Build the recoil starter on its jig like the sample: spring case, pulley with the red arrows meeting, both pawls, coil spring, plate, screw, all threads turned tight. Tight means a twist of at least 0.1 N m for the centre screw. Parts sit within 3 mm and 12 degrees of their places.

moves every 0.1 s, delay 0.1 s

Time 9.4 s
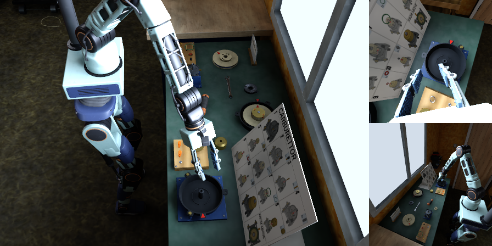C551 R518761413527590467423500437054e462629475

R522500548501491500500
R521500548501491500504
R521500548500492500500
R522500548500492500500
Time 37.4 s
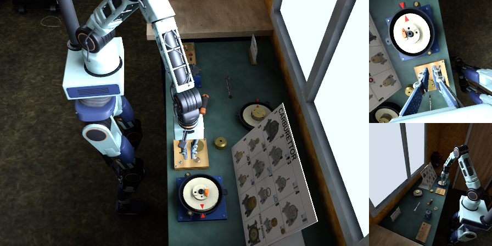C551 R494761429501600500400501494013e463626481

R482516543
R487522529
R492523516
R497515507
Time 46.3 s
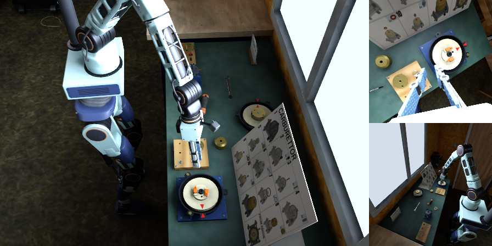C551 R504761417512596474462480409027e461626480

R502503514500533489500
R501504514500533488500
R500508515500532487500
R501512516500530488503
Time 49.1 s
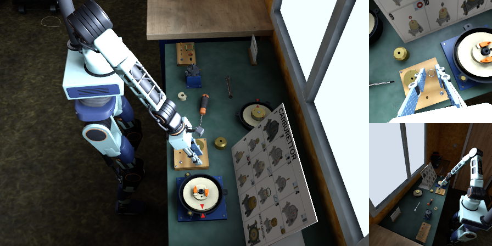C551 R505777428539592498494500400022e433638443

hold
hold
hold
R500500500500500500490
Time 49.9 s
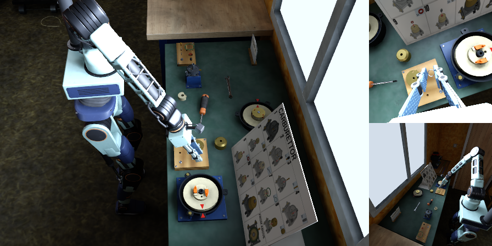C551 R505767425539592497493500400021e428634446

R502478460501503500500e477506489
R503491452500503500500
R504499448500504499500
R503500449500505499500
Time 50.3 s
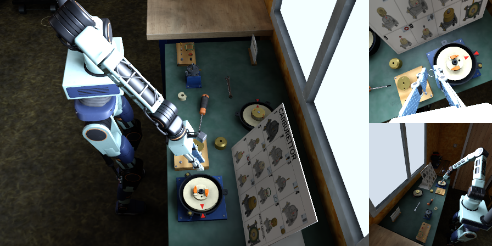C551 R506763407539592497489501401021e421639439

R502500456499504500500
R502500465499503500500
R502500479
R500500492
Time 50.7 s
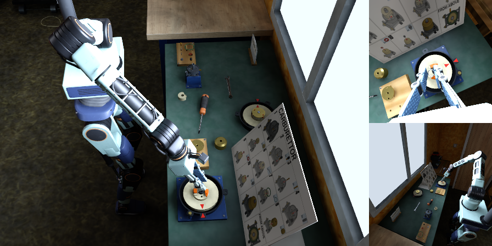C551 R507763391539592495485501401021e421646434

hold
R500500501499500500500
hold
hold
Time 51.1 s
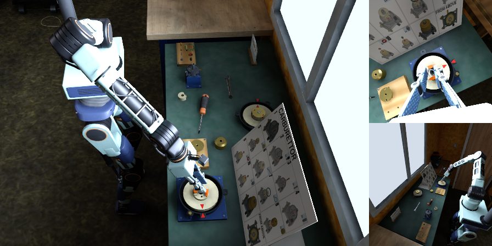C551 R507763391539592494485500401021e421646435

R500504499
R501509498
R501511498
R501510499
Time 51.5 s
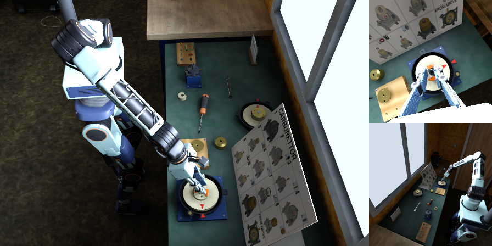C551 R507766391539592494485500401021e422648433

R501508500
R500507501
R500505500
hold
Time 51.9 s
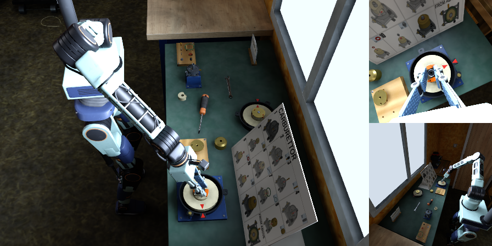C551 R508769391539592494485500401021e423649432

hold
hold
R499500500500500500510
R500500500500500500508
R500500500
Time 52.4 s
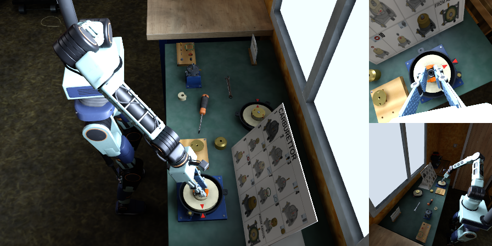C551 R508769391539592494485500401029e423649432

hold
R500497500
R500485501
R500476506500499500507
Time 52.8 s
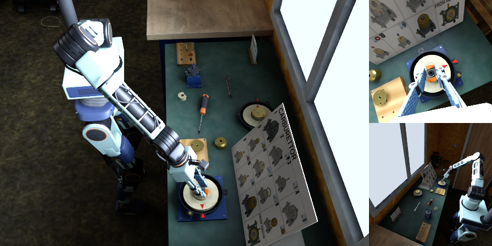C551 R508765391539592494485500401029e422648433

R499478522500497500500
R498485538500494500513
R497493546500493500500
R498498548500492500510
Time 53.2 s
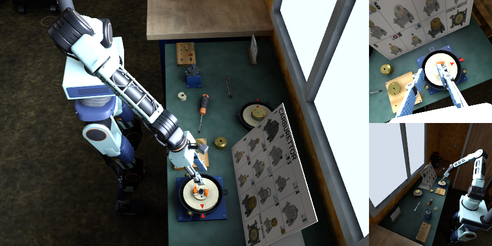C551 R507760405540592496492499400044e420639440

R498501549501492501500
R498501550501492501510
R498500550500492500500e500488513
R497503549500492500507
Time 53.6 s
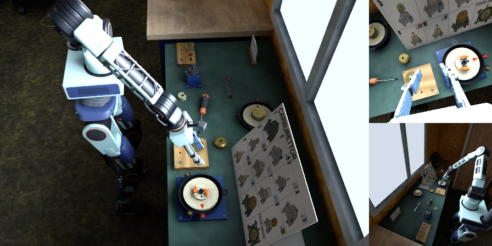C551 R506760429539592501505499400062e421632446

R497511545501493501500
R499519538501495501500
R499523525501497500500
R499519513
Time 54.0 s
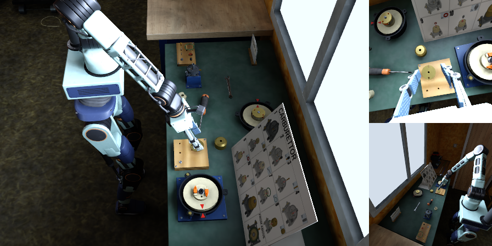C551 R505768443539592504511500401065e427631449

R499511505
hold
hold
hold
R500508499500503500500
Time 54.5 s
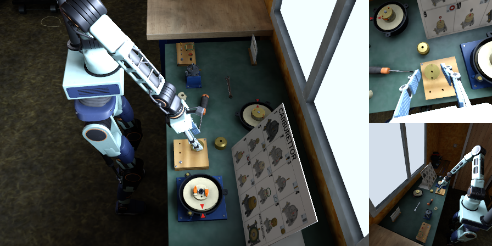C551 R505770443539592504511500401065e429632448

R500516499500506500500
R500518500500505500500
R500515500500503500500
R500508500
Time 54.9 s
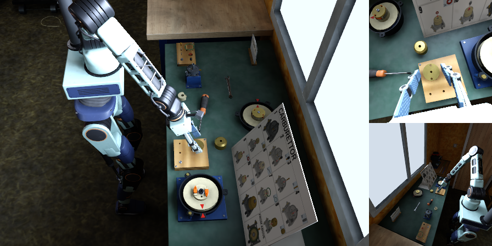C551 R505776443539592502505500400065e436634448

R500502500
hold
hold
R500500500500500501479
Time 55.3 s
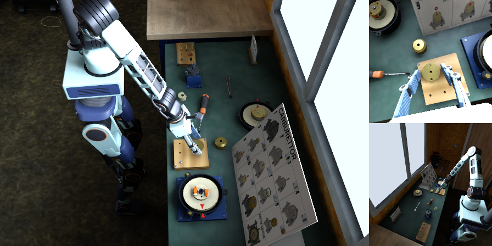C551 R505777443539592502505500400065e437634448

hold
hold
hold
hold
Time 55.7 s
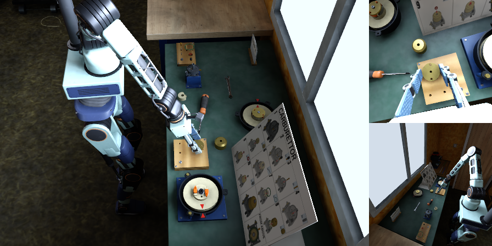C551 R505777443538592502505500400053e437634448

hold
R500498499
R500486498
R500473495500501499500
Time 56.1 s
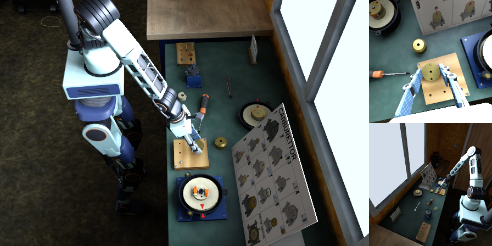C551 R505775443538592502504500400052e436633449

R501469481500505500500
R502473465500508500500
R503485453501510500500
R502495447500512499500
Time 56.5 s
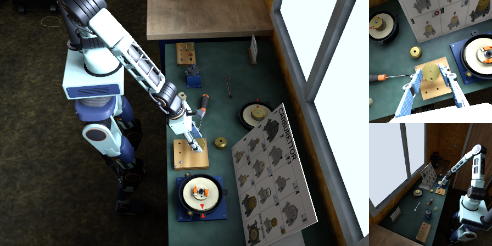C551 R505764430538592498494500400052e427630449

R502500445500513499500
R502500446499513500500
R502500446499512500500
R502500448499512500500
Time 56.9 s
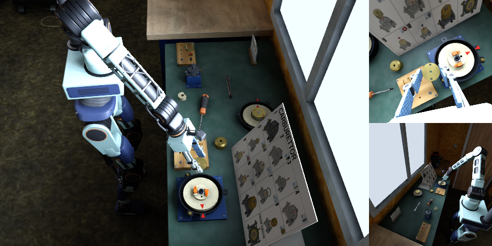C551 R506764406538592491475501403052e427636443

R501500455499511500500
R502500466499508500500
R501499481
R500500494
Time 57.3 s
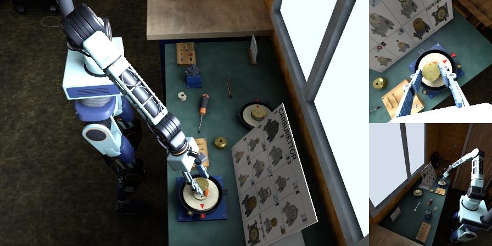C551 R507764392536592487464500407052e429641440

hold
hold
R500506500500502500500
R500512500501502501500
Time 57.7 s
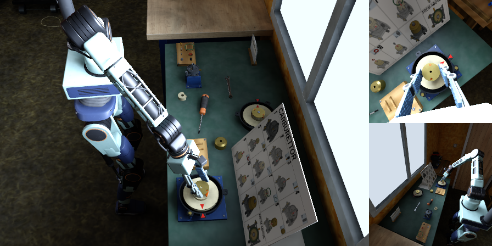C551 R507764391536592486464500407052e430641440

R501513501
R500510500
R500506500
hold
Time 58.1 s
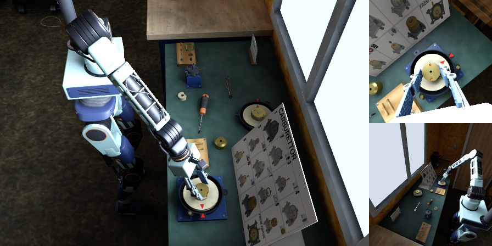C551 R507769391535593486463500407052e431643439

hold
R500500500500501500510
hold
hold
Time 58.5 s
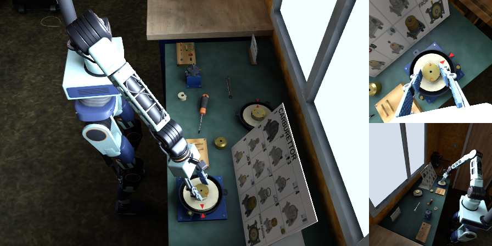C551 R507769391535593486462500408062e432643439

hold
R500498501
R499488501500499500500
R498479504499497502488
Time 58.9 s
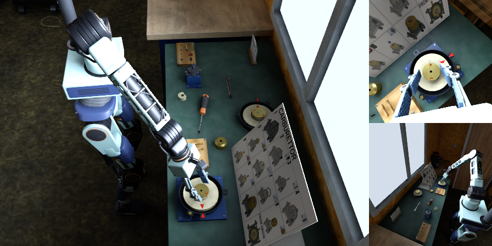C551 R507766391535593486463500407063e431642440

R492480516498488507500
R486487529497479512477e497484513
R482494536498474515500
R480499538499472515485
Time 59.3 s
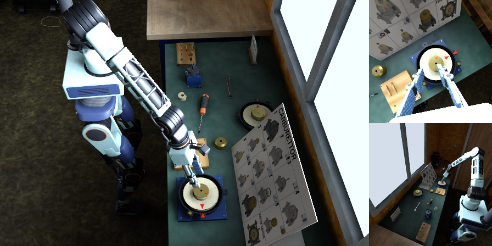C551 R500761404522597491494493400038e430635445

R481502538500472515500
R481504538501472514486
R482511537502474513500
R483520533503478510500
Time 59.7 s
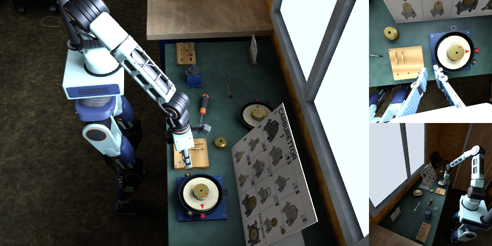C551 R493763418506600497530495405020e432632449

R488523523502487506500
R494521513501495503500
R498513506
hold
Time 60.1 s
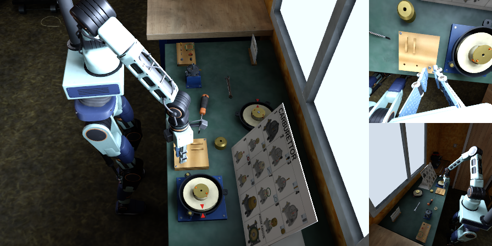C551 R490771425500600499542499409020e436635447

hold
hold
R499507500501499500500
R499514500
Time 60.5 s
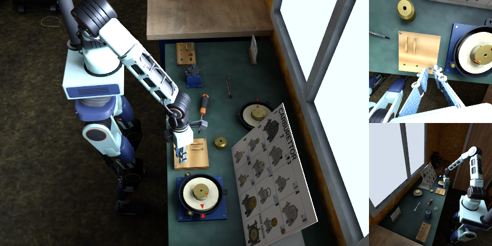C551 R490772425500600500543500409020e436636446

R499516500e503510492
R500512500
R499507501
R500502500
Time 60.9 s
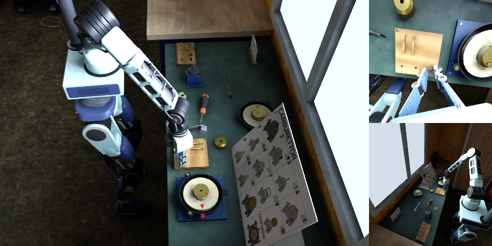C551 R489778425500600500543500410020e437639444

hold
hold
R500500500500500500481
hold
hold
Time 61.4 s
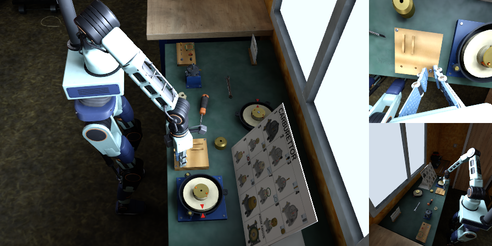C551 R489778425500600500543500410014e437639444

hold
hold
hold
R500497500
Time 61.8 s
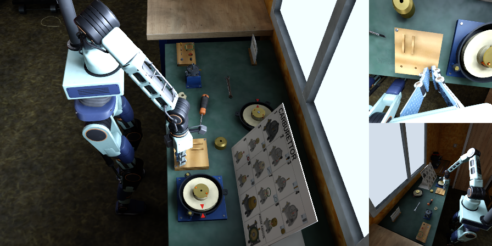C551 R489778425500600500543500410009e437639444

R500485499500498500500
R501473497500495500500
R505470490500483500500
R509474483500472500500
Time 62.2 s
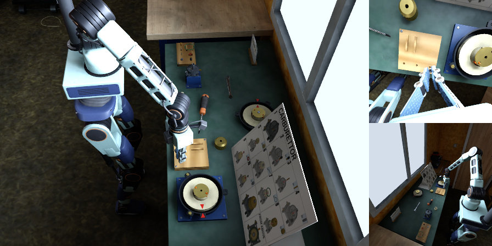C551 R490768423500600500553500415009e433635446

R511484480500466501500
R511492479499464500500
R512498479499464500500
R511499480499465500500e495520482
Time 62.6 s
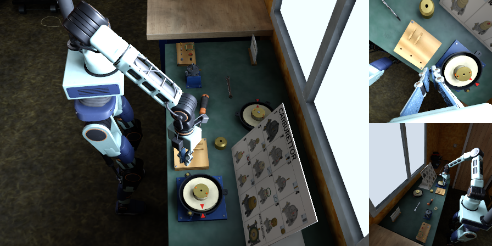C551 R495763414500600500588501453009e430640440

R511500480499465500500e495521483
R511500479499464499500
R511500479500465499500
R511500479499465500500
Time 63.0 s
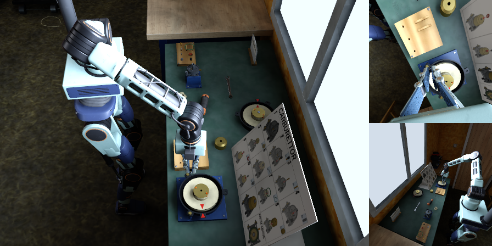C551 R500763405500600500600500504009e428650433

R511501479499464500500
R512500480499464499500
R511500480499464499500
R511500480499465500500
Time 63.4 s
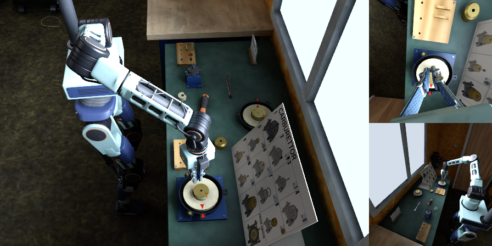C551 R505764396500600500580500561009e430659429

R510500483499470500500
R508500486499476500500e504516494
R504500492499486500500
hold
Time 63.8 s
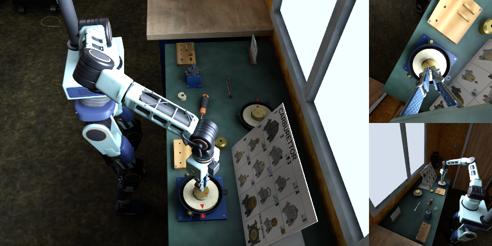C551 R508764391500600500559500581009e432665426

hold
hold
R498504501
R497508501
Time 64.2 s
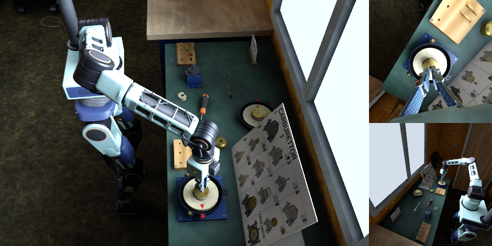C551 R507765391500600500559501581009e432665426

R498510501501500499500
R499508500
R500505500
hold
